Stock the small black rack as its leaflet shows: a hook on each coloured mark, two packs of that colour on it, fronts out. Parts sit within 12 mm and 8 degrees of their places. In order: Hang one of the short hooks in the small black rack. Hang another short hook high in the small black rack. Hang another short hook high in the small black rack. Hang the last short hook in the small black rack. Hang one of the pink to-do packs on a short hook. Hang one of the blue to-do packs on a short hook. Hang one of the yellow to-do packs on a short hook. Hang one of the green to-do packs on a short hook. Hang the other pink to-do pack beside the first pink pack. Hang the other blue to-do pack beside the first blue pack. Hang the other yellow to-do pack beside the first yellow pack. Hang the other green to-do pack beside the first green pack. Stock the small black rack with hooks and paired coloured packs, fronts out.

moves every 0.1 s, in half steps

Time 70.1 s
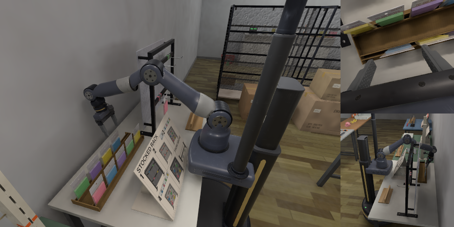C532 R426643435527596493475500403090e488556427

R504496502
hold
R504496502
hold
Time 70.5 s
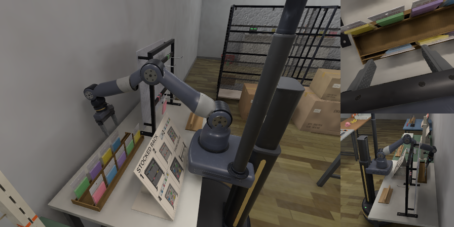C532 R426642435527596493475500403090e488556427

hold
hold
hold
R503526503
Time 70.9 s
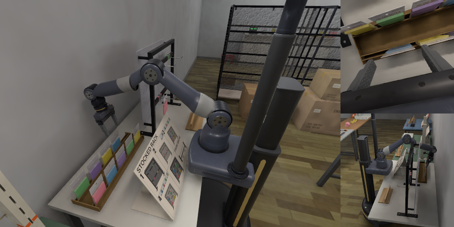C532 R426642436527596493475500403090e488555427

R504554505500502500500
R507562502
R508550501
R507532499
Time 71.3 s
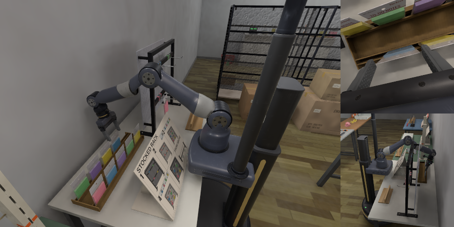C532 R427654436527596493474500403090e486560428

R506514500
R503502500
hold
hold
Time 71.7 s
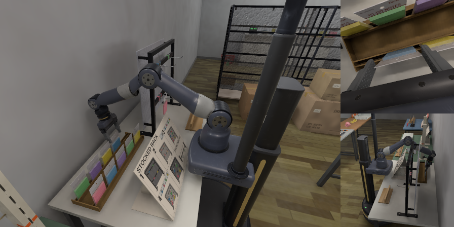C532 R427656436527596493474500403090e485561428

R501498502500500500496
hold
R501498502500500500496
hold
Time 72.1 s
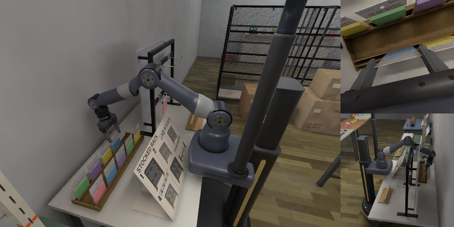C532 R427656436527596493474500403082e485561428

R503498500500500500496
hold
hold
hold
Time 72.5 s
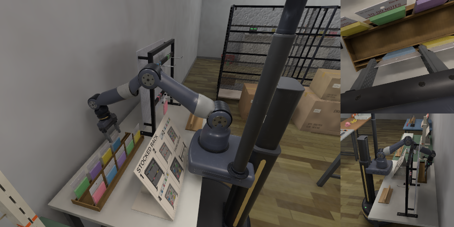C532 R427656436527596493474500403081e485561428

R500498500500500500496
hold
hold
hold
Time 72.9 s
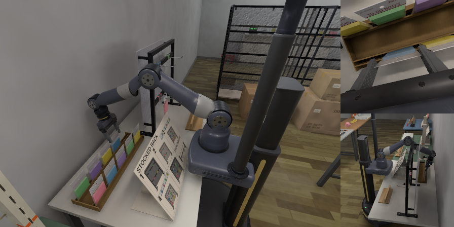C532 R427656436527596493474500403081e485561428

hold
R503498500
hold
hold
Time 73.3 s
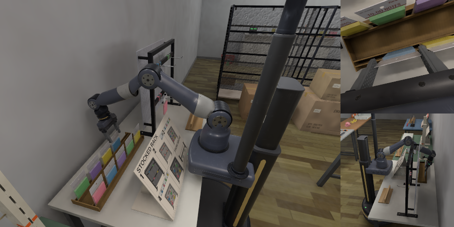C532 R427656436527596493474500403081e485561428

hold
hold
hold
hold
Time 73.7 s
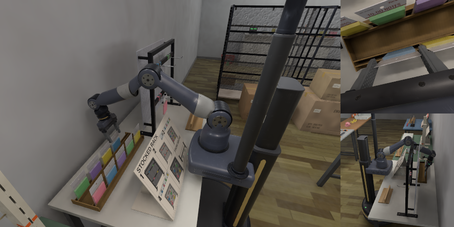C532 R427656436527596493474500403081e485561428

hold
hold
hold
hold
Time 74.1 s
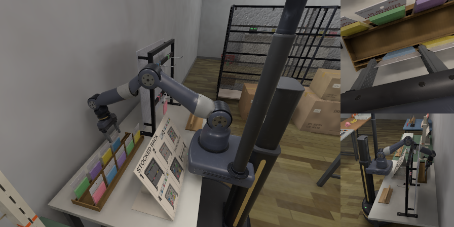C532 R427656436527596493474500403081e485561428

R503494500
R503472500
R501444502501502502500
R505422506500510503500
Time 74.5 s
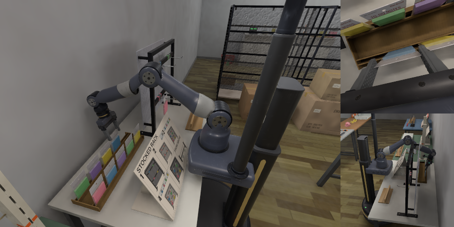C532 R427650436527596493473500404081e487558428

R512410511500520503500
R527394519498534501500
R542382522499546498500
R555378521496552498500
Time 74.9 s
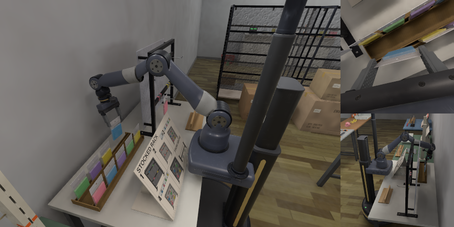C532 R431632439524596488456499410081e497544430

R560378517495554497500
R560378514492556497500
R557378511492556499500
R553376510491554502500
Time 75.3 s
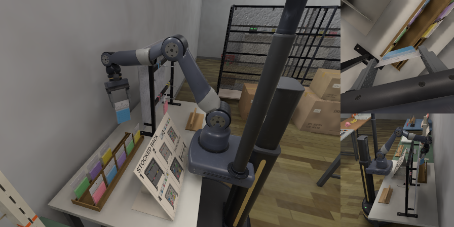C532 R443605442517595475423497436081e514530432

R551372507494554505500
R546374505494552508500
R544374505494550511500
R541374507493550514500
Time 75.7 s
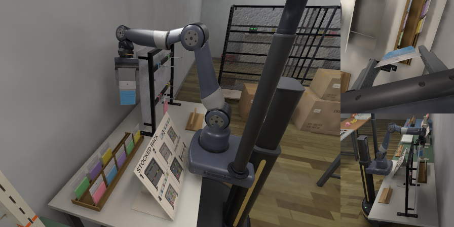C532 R454578444500594466405490472081e533519430

R542372509495548515500
R544372512496548517500
R547376515497548518500
R553378518499548520500
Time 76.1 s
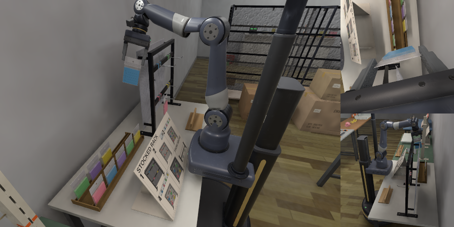C532 R464547446473591468404476513081e551514424

R559382523500548518500
R569388531500552516500
R575398538500556516500
R586416550501560510500
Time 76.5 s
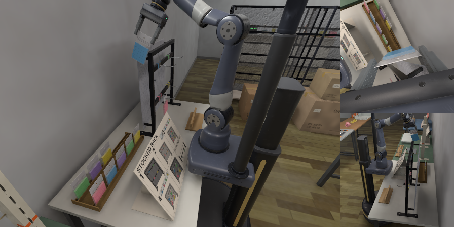C532 R479523453451586483420464548081e565512416

R596438563501564504500
R599468576497566497500
R599498584495566491500
R597528588490566485500
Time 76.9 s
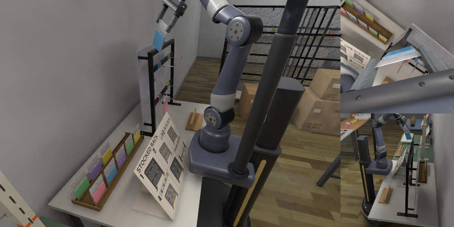C532 R499515468449586506452466581081e570512409

R596552587486562483500
R590574583482558482500
R581590576480552483500
R567606566477548486500
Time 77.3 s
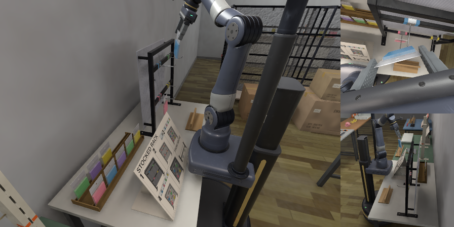C532 R518529485464592514488481598081e568512408

R551616556478544490500
R525622544480538499500
R502622536483534504500
R483600523489526509500
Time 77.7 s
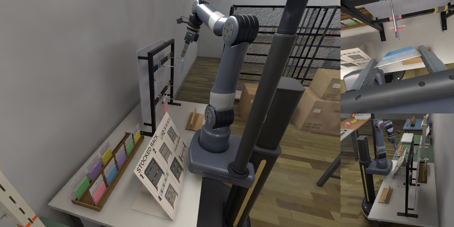C532 R525551494469595509515495599081e566512411

R472568511496516511500
R480532501498508507500
R493510501
hold
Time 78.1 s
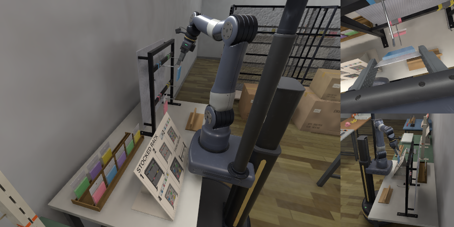C532 R521563497465593509526500597081e566512412

R500500500
R500500500500500497500
R494502502497500487500
R489506502493500474500
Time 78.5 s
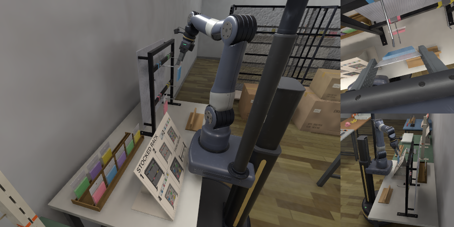C532 R520564497471595508526500597081e566512413

R486508502493500467500
R486506502491500465500
R489506502490500467500
R489508502491500468500
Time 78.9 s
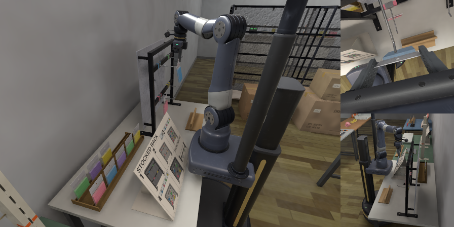C532 R517565497493600502526500597081e561512423

R487510503493500477500
R487510503495500488500
R487512503499500498500
R484514503501500504500
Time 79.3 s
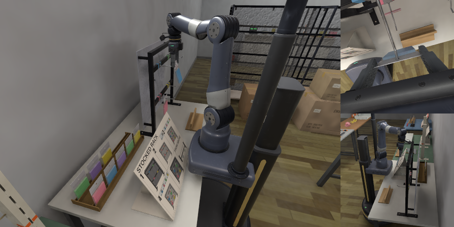C532 R514568498504600499526500597081e557513428

R486514502502500506500
R487514503502500506500
R485510505503500513500
R481508506504500520500
